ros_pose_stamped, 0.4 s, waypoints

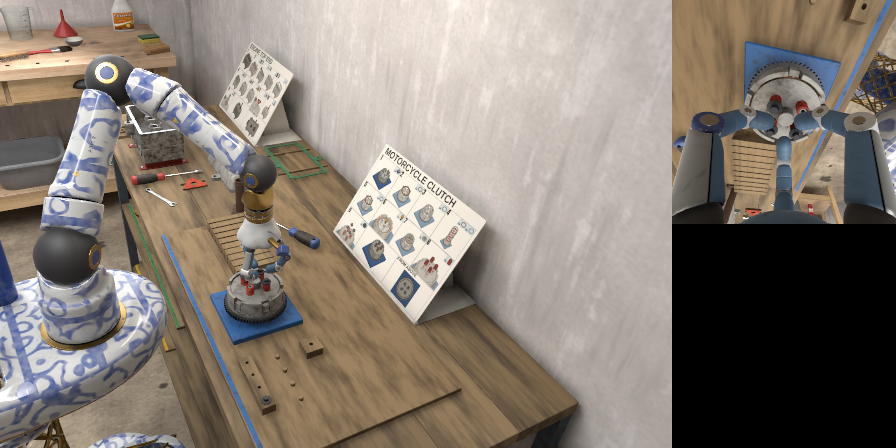R 419 -72 138, 0 0 -100, -90 44 0, 26, tips 0 -21 133, 18 11 133, -18 10 133. Base. Camera -36 -923 919, 51 66 -56, 82 -57 7
pose: {position: {x: 0.4187, y: -0.0722, z: 0.1381}, orientation: {x: -0.530, y: 0.848, z: -0.001, w: 0.000}}
gripper: {position: 0.0260}
thumb: {thumb_x: 0.0000, thumb_y: -0.0210, thumb_z: 0.1326}
index: {index_x: 0.0181, index_y: 0.0107, index_z: 0.1326}
middle: {middle_x: -0.0181, middle_y: 0.0104, middle_z: 0.1330}
base: {forward: 0.0000, left: 0.0000, turn_left: 0.000}

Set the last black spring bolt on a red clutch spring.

pose: {position: {x: 0.3736, y: -0.1640, z: 0.1380}, orientation: {x: -0.764, y: 0.645, z: -0.002, w: -0.002}}
gripper: {position: 0.0266}
index: {index_x: 0.0180, index_y: 0.0111, index_z: 0.1327}
middle: {middle_x: -0.0181, middle_y: 0.0105, middle_z: 0.1329}
base: {forward: -0.0001, left: 0.0000, turn_left: 0.000}
